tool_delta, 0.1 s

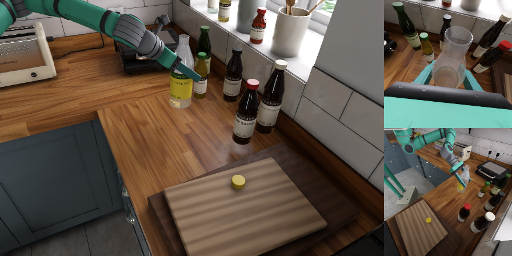R 9 469 850, 62 66 42, 55 1 -83, 73. Camera 1589, 2 65 76, 100 -3 0

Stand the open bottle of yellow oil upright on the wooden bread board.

R486554482492498506496
